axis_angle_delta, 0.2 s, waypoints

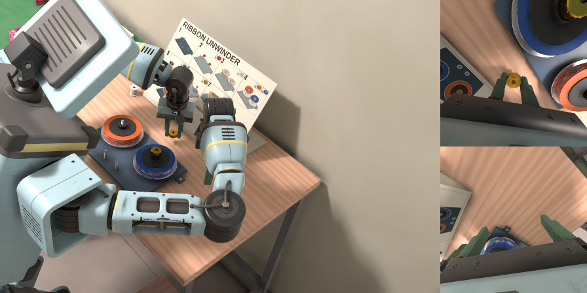R 507 -261 968, 0 0 -100, -67 -74 0, 110. L 570 -51 900, 1 0 -100, -66 75 0, 29. Base. Camera -331 -908 2054, 58 43 -69, 70 -70 15

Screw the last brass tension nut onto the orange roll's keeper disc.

right position: 0.0 0.0 0.0; rotation: -0.05 -0.27 -0.96 0.8
left position: -1.1 1.3 4.2; rotation: 0.00 0.00 1.00 4.5; gripper: 0.1
base: 0.0 0.0 0.0
